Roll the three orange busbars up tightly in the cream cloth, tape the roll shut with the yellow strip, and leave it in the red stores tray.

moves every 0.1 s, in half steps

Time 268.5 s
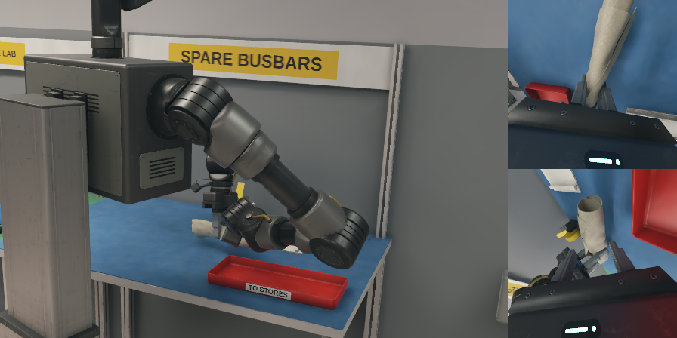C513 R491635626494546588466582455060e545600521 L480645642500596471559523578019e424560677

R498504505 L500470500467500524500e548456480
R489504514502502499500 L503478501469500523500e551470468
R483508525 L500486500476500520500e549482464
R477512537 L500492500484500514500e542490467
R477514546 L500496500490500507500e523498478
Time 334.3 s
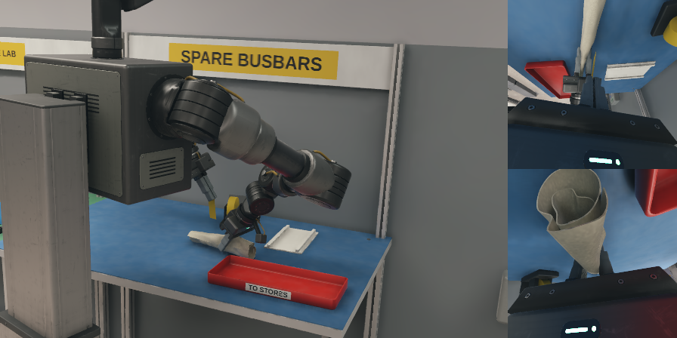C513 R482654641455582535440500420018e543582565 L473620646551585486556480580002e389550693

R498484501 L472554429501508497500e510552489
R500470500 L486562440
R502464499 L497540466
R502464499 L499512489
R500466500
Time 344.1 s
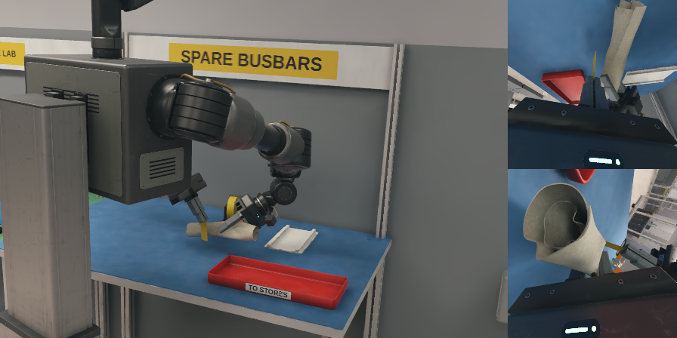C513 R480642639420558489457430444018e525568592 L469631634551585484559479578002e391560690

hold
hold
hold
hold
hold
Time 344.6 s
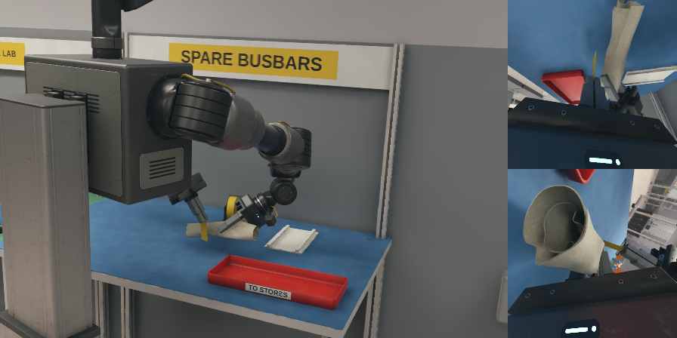C513 R480642639420558488457430444018e525568592 L469631634551585484559479578002e391560690

hold
hold
hold
hold
hold
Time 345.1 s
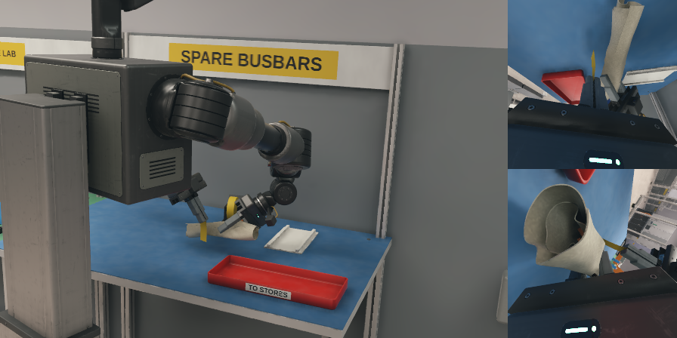C513 R480642639420558489457430444018e525568592 L469631634551585484559479578002e391560690

hold
hold
hold
hold
L506496508478496510500
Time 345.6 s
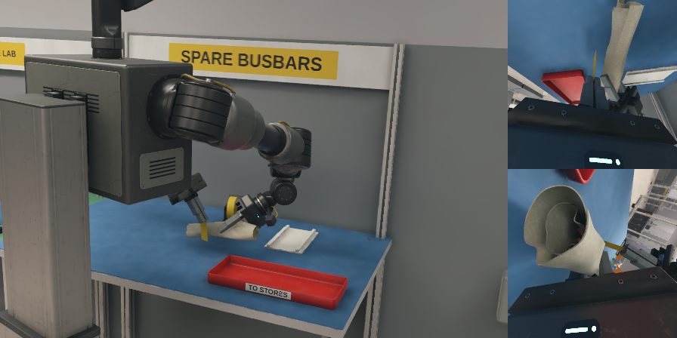C513 R480642639420558489457430444018e525568592 L469631634551585484559479578002e391560690

L511492519456494518500
L514488525446492521500
L514488525444492522500
L513488523444494522500
L514490520450494521500
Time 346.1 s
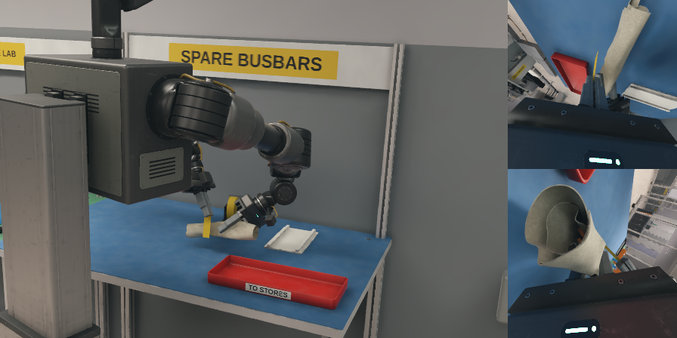C513 R480642639420558489457430444018e525568592 L472629640537577448553529580002e388559691

L515498517468496512500
L512508516
L509512516498500501500
L508512512
L508512512
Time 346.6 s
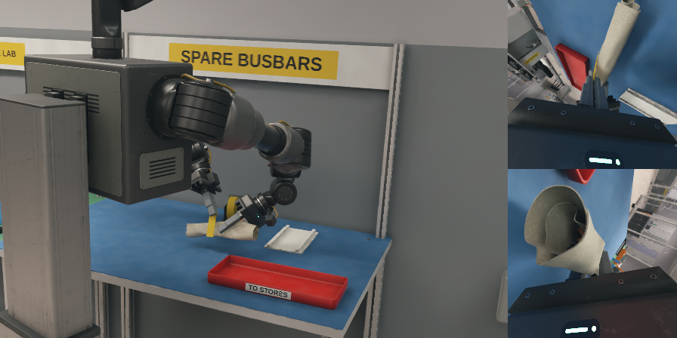C513 R480642639420558489457430444018e525568592 L475630645534571438549543576002e392561690

L508510512
L505504506
hold
hold
hold
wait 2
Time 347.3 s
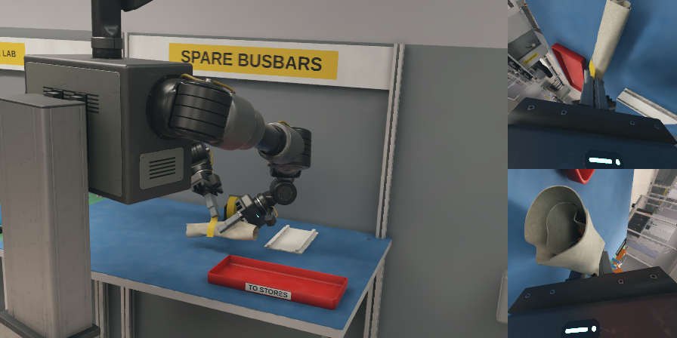C513 R480642639420558489457430444018e525568592 L477632647534571438549543576002e393561690

hold
hold
hold
hold
hold
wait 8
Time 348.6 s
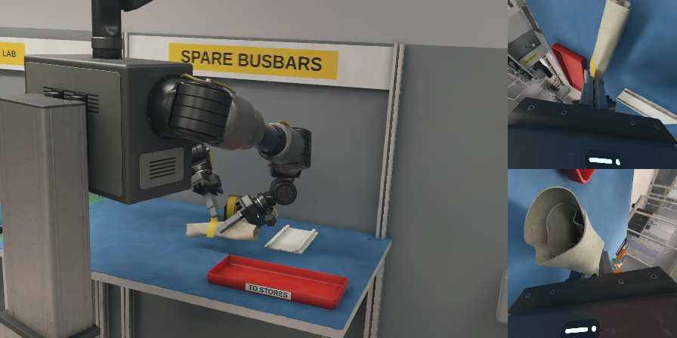C513 R480642639420558489457430444018e525568592 L477632647534571438549543576002e393561690

hold
hold
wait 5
L500500500500500500540
L500500500500500500540
L499500498500500500540
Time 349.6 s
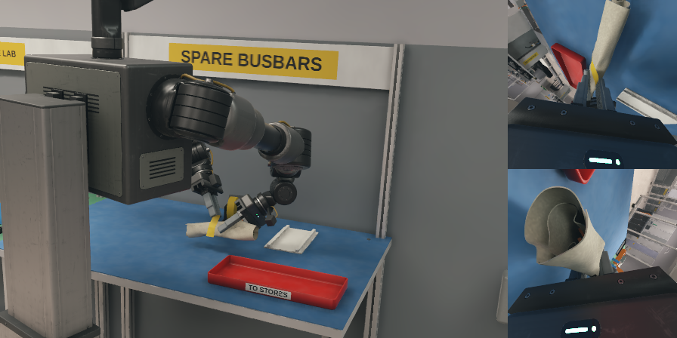C513 R480642639420558489457430444018e525568592 L477632647534571438549543576023e393561690

L499498498500500500534
hold
hold
L498498501
L492484512e492484506
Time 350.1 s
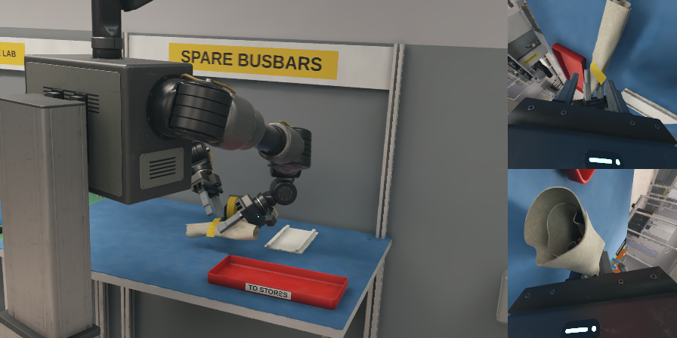C513 R480642639420558489457430444018e525568592 L476631647534571438549543576050e393561690

L485470520503498497507e475474512
L488476508520490482500
L493490485539482465500
L496496473546478457500
L497498469549478458500
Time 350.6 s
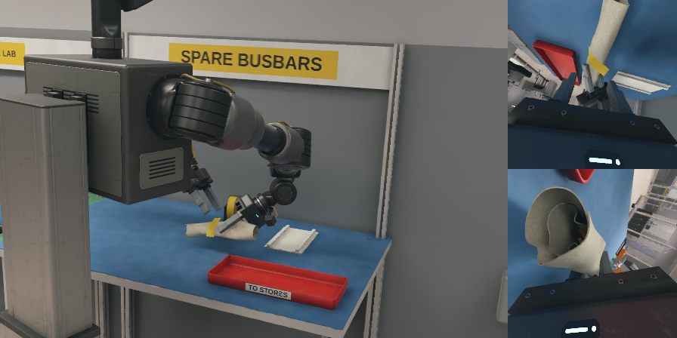C513 R480642639420558488457430444018e525568592 L474627646559573465545506589057e378562691

L497502469553482462500
L494506472556486470500
L494508477548488476500e479570470
L496508482537490481500e474578463
L495510485535492484500
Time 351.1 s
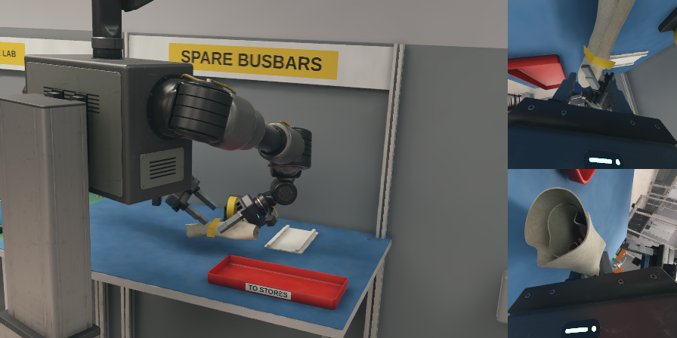C513 R480642639420558489457430444018e525568592 L473629640578563503530458586057e370579685

L498510486533492485500
L499512489530494484500
L499516494528494485500
L500516496529492487500
L499512498522492490500
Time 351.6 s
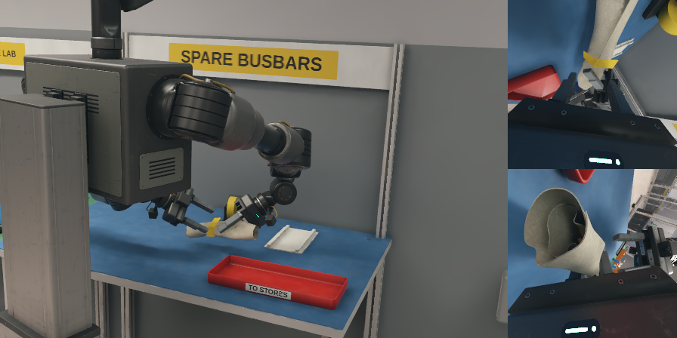C513 R480642639420558489457430444018e525568592 L472632637584550522520435573057e360608661

L499508503
hold
hold
hold
hold
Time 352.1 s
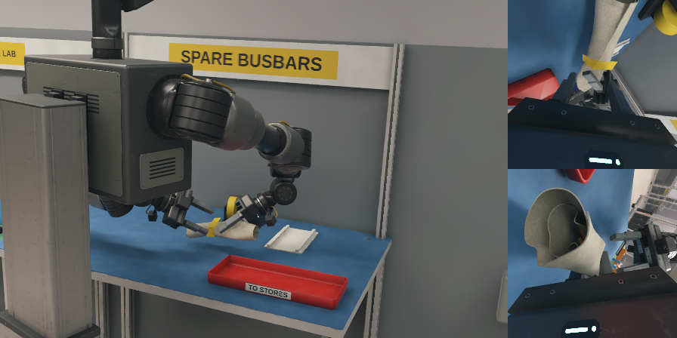C513 R480642639420558488457430444018e525568592 L472633638584548525517433572057e359612655

L501498497
L501500497
L501500497
hold
hold
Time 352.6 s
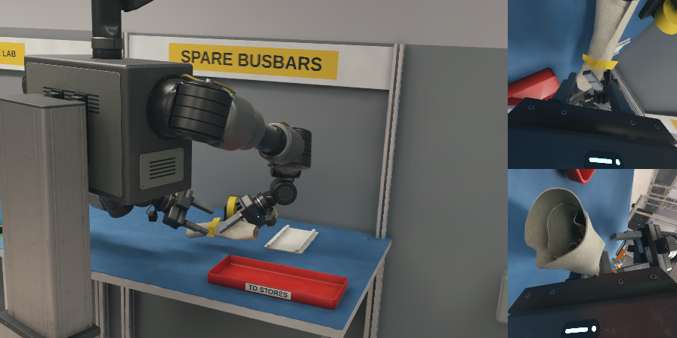C513 R480642639420558489457430444018e525568592 L473633637584548525517433572057e359612655

hold
hold
hold
hold
hold
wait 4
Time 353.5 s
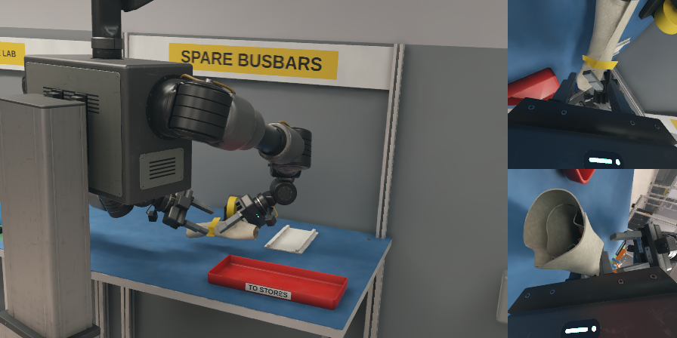C513 R480642639420558489457430444018e525568592 L473633637584548525517433572057e359612655

hold
hold
hold
hold
hold
L501500502
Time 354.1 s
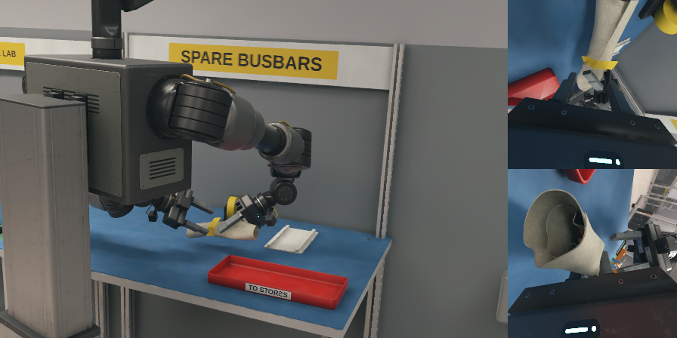C513 R480642639420558489457430444018e525568592 L473633637584548525517433572057e359612655

L508508512
L516518519
L516522521
L513520518
L512518516
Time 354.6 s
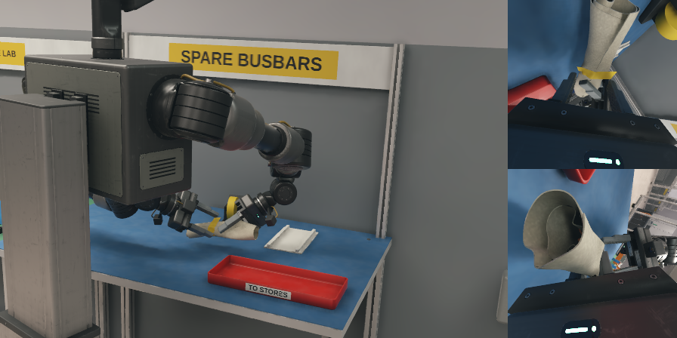C513 R480642639420558489457430444018e525568592 L476637642584548525517433572057e361610659

L510518513
L511518515e510490513
L511518515
hold
L501504502500500500496
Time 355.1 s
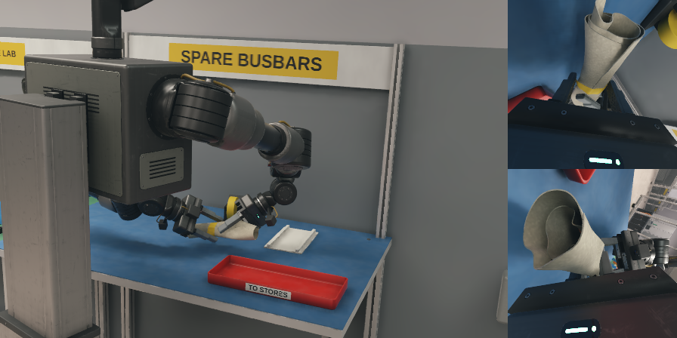C513 R480642639420558489457430444018e524568592 L479642646584548525517433572057e362608661

hold
hold
L499498498501500502496
hold
L500498500500500500496
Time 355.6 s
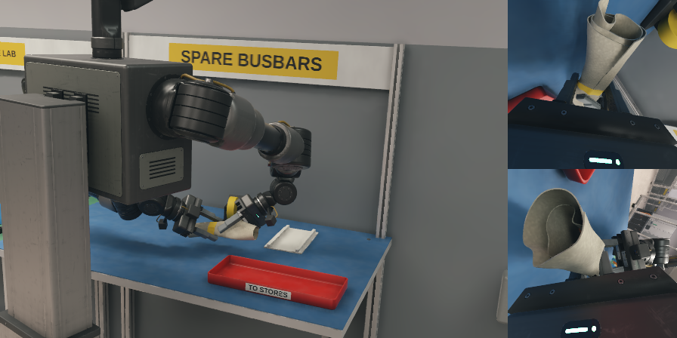C513 R480642639420558489457430444018e525568592 L479642645584548525518432572049e363608661

hold
L500498500500500500496
hold
L500498500499500498496
hold
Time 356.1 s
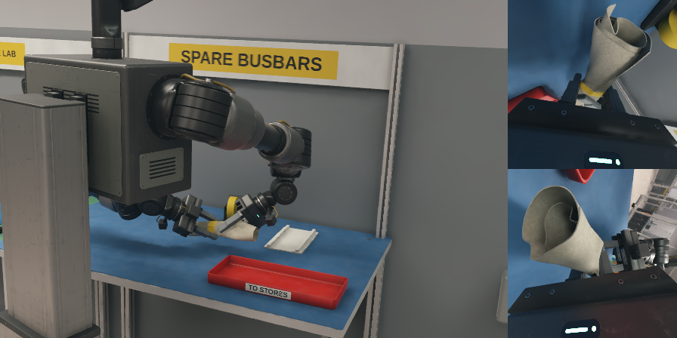C513 R481642639419558489457429444018e525568592 L479642645584548524518433572040e362608661

L500498500500500500496
hold
hold
hold
L500500500499498498496
hold
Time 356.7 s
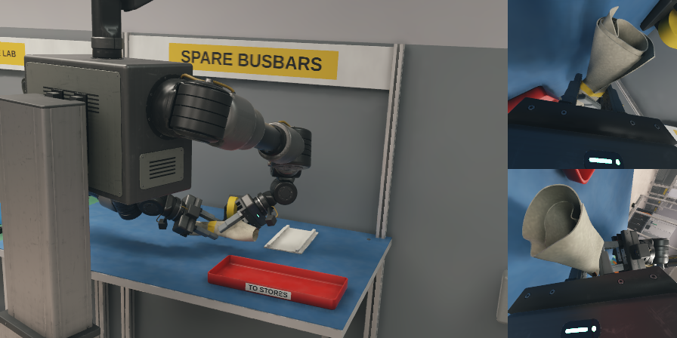C513 R481642639419558489457429444019e525568592 L479642645584548525518433572038e362608661

L500498500500500500500
hold
L502498499500500500506
hold
hold
R497498499501500502510 L500500500499500498507
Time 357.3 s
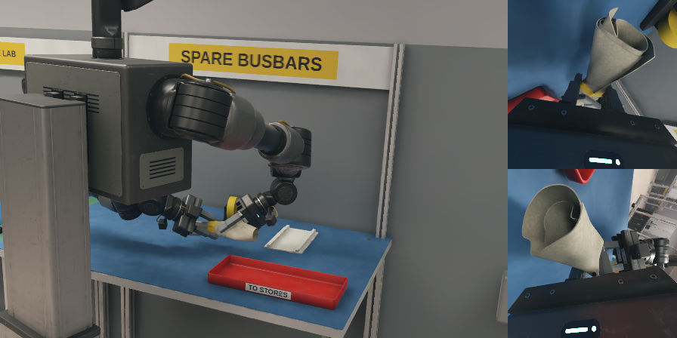C513 R481642639419558489457429444019e525568592 L479642645584548525518432571038e363608661

R497498499501500502506
hold
L502500499500500500507
R502498499500500500497
L499498498
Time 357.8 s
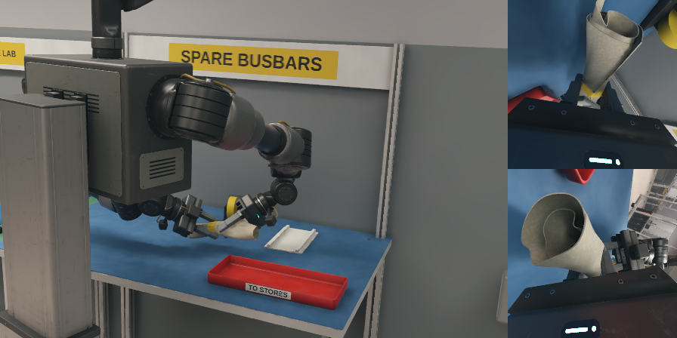C513 R481642639419558489457429444023e525568592 L479642646584548525517432572036e362608661

R498498501
L500498500504506505500
R497498503 L502498499507512510500
R496496506 L502498499508514512500
L501500497508514512500
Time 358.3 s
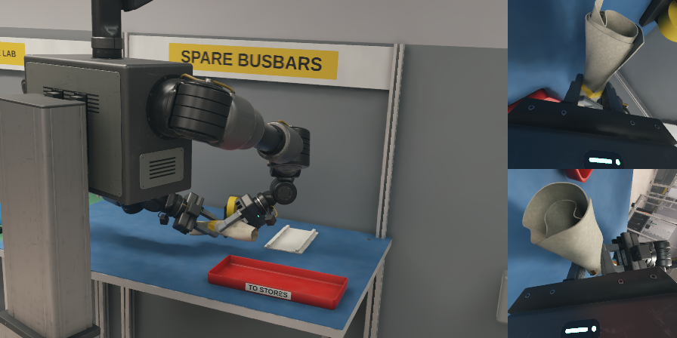C513 R480642639419558489457429444024e524567593 L479641646583552522527430567034e363605665

R494496505 L500500496508516512500
R494496505 L502500495508516512500
R494496507 L502500495508516512500
R494494507 L500500496508516512500
R494494507
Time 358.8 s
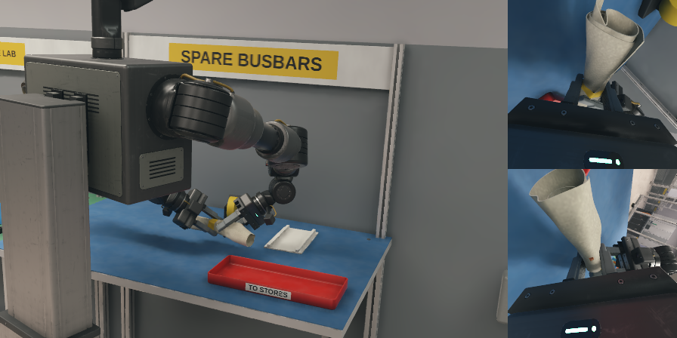C513 R479641640419558488457429444024e522567594 L479640647579559516541429557034e366598672

L501502493
hold
hold
hold
hold
R496496502503500501496
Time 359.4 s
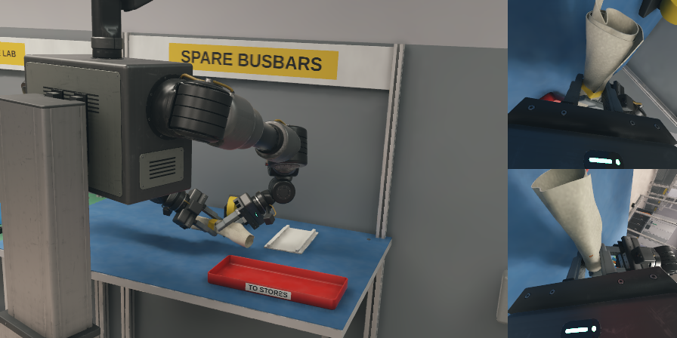C513 R479641640419558488457429444024e522567594 L479641647579559516542429557034e366597672

hold
R498496501501500502500
hold
hold
R497496503500500500506
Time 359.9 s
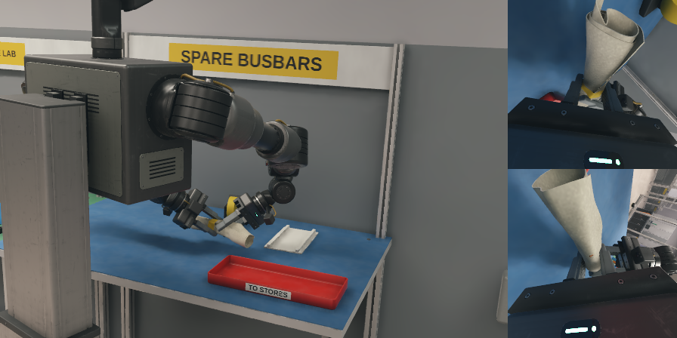C513 R479641640419558488457429444023e523567594 L479641647579559516542429557034e366597672

hold
hold
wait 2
L502502495500502500526
hold
hold
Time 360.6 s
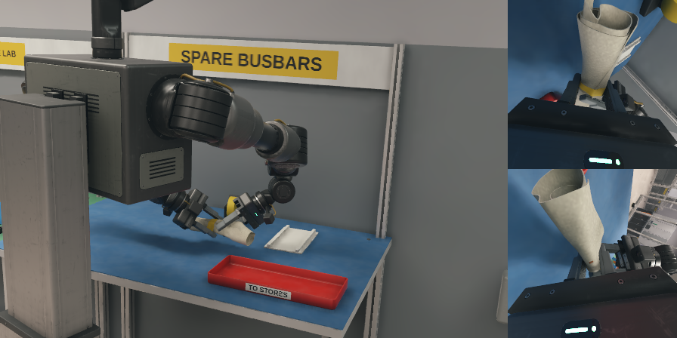C513 R479641641419558488457429444022e522567594 L479641646579559515542429557049e366598672

R498498501501500502506
hold
hold
R499500498504500498506 L497498499495502504500
R499500498508500494506 L494496496487502510500
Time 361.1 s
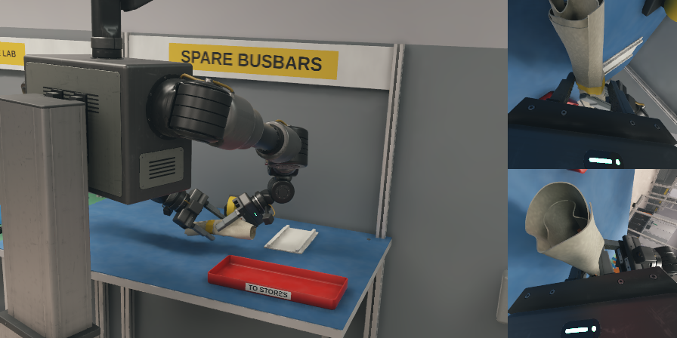C513 R479641641420559490456431443019e523567593 L479641646578561513544432558060e367597673

R502500499515500489506 L487488495479500516500
R504500500524500485500 L478478495471500522500e536424554
R505500502530500479500 L471468500464500528500
R503498503535500475500 L466460507461500531500
R515492484535498475506 L465448520469500528500
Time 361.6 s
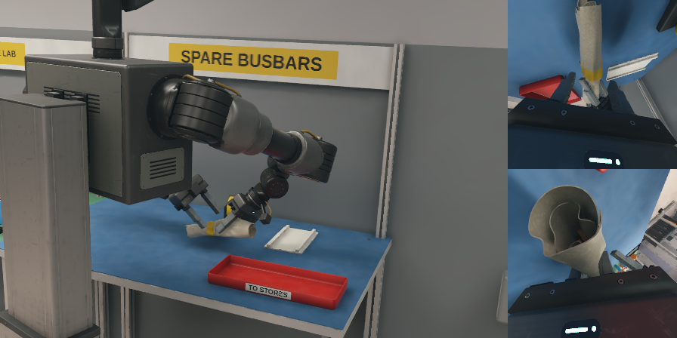C513 R480642641431573504446453430019e537571581 L474634646565576495554458573060e375578686

R538486449533492480500 L467438539483500516500
R558486425528488485500e579490400 L465438547490500516500
R564492415526486486500e572486398 L448450544487498530500
R564496415526486486500e561488395 L430460539483496543500
R564496415524486485500 L420466537481496549500
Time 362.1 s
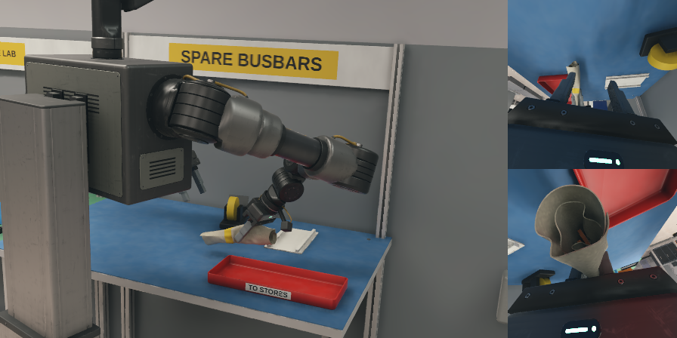C513 R494640623444580519448484416018e556570554 L460620657545588484560484579060e373556693

R562496419522486485500 L434474528484498538500
R562498419521486484500 L466488513
R562498419523486483500 L490498502498500505500
R563498416523488483506
R563506416518490487500
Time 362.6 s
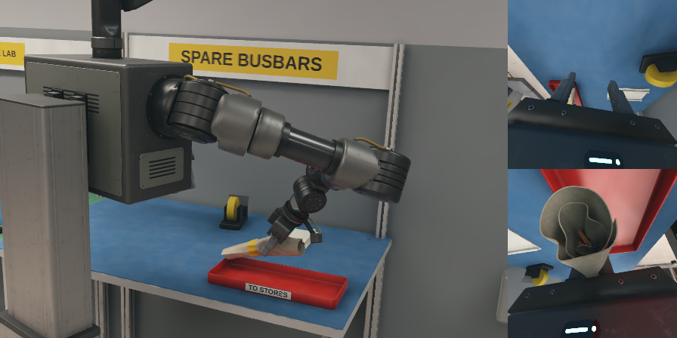C513 R513640599455584532460513409018e565566524 L452617661530593478560500580060e373549694

R560518420512492492500
R543518440
R520510471502500499500
R504500494
R498498501e502494504
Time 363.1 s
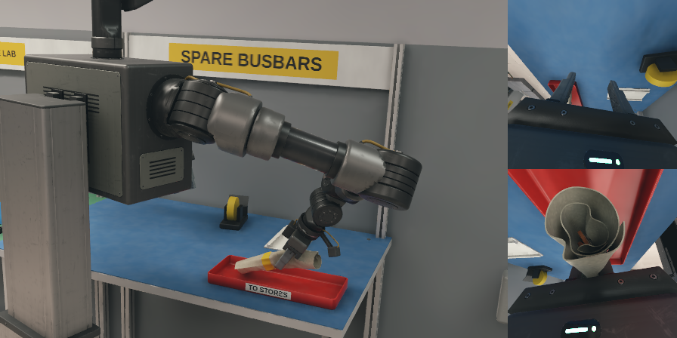C513 R521643588456583534463517409018e565564508 L452617661530593478560500580060e373549694

hold
hold
hold
hold
hold
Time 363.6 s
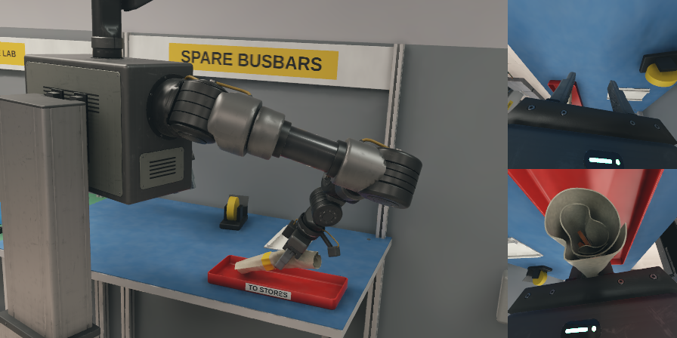C513 R521643588456584534463517409018e565563509 L452617661530593478560500580060e373549694

hold
hold
hold
hold
hold
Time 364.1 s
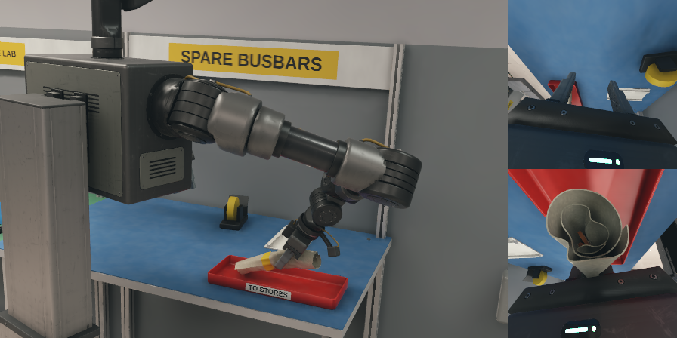C513 R521643588456584534463517409018e565563509 L452617661530593478560500580060e373549694

hold
R500520500
R500540500
R499544498
R501532497
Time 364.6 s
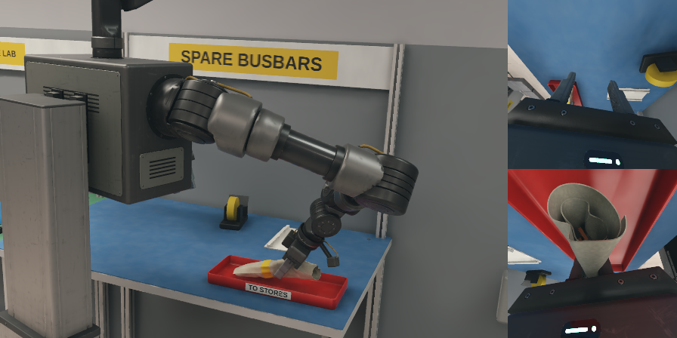C513 R521650589456583534463517409018e564567510 L452617661530593478560500580060e373549694

R499524498
R499518498
R497510499
R499504498499500498522
R497500495
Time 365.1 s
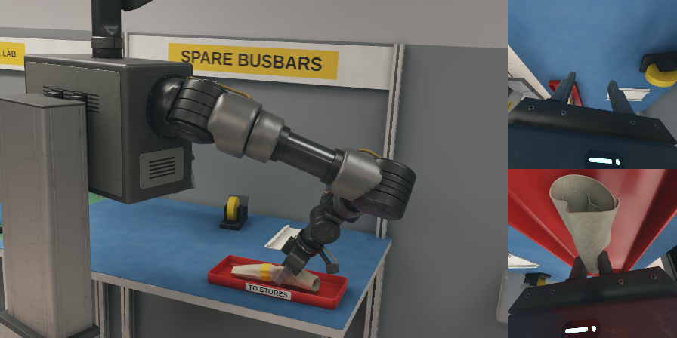C513 R521654588456583534462517409024e563569510 L452617661530593478560500580060e373549694

R495496489499500498540
R495496489499500498533
R498496490
R498498492
R497498493
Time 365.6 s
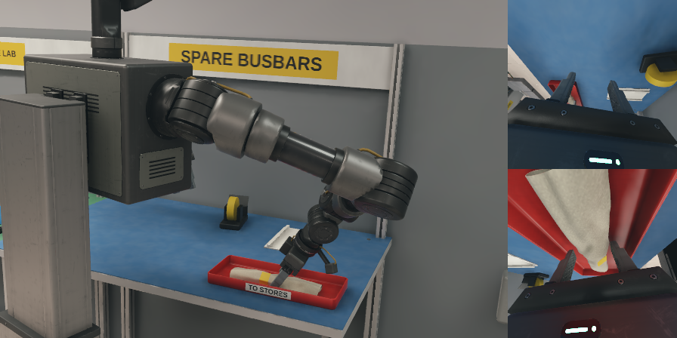C513 R520653586457584534463517409064e564568508 L452617661530593478560500580060e373549694

hold
R499496498
R501478497
R505458496
R505448496
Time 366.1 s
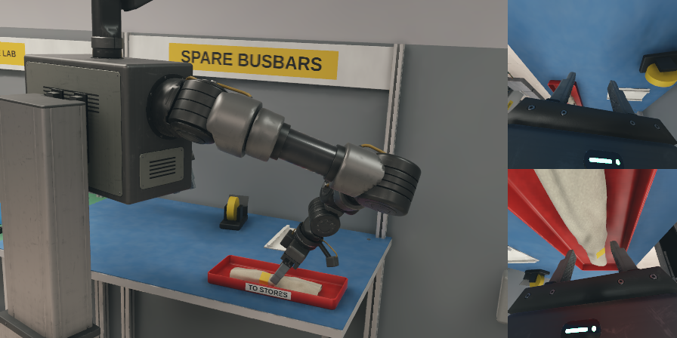C513 R520647585457584534463517409064e564566506 L452617661530593478560500580060e373549694

R505448496
R506442495
R508436494e509458487
R511426491
R513420490
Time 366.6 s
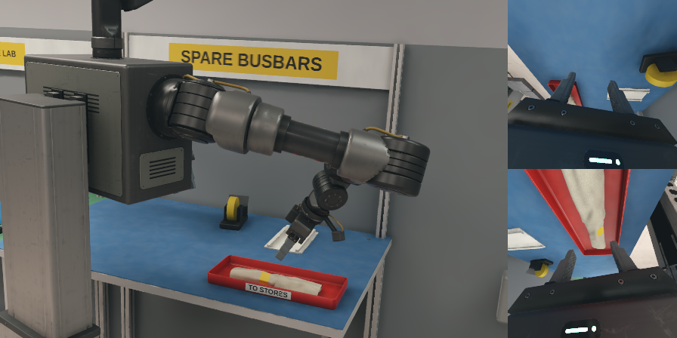C513 R523629583457584534462517409064e566556502 L452617661530593478560500580060e373549694

R515418489
R515426489
R508454494
hold
hold
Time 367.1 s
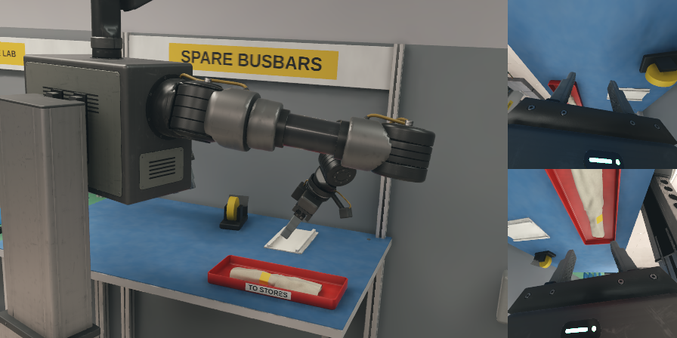C513 R525616581457584534463517409064e567548498 L452617661530593478560500580060e373549694

hold
R500500500
hold
hold
hold
hold
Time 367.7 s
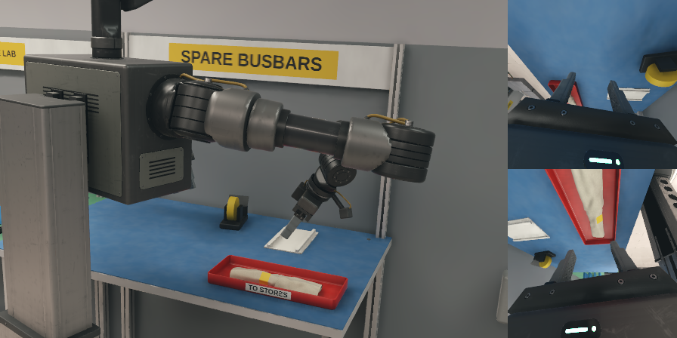C513 R525616581457584534463517409064e567548498 L452617661530593478560500580060e373549694

hold
hold
hold
hold
hold
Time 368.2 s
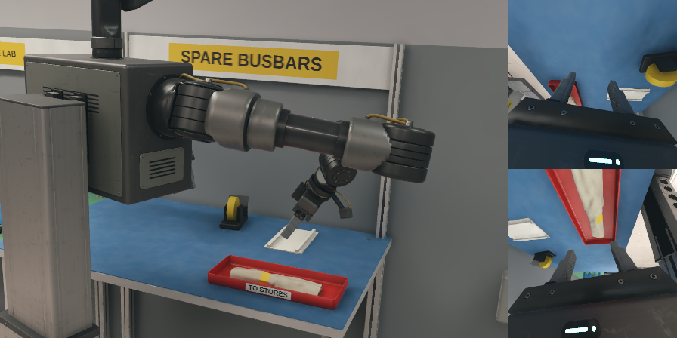C513 R525616581457584534463517409064e567548498 L452617661530593478560500580060e373549694

done
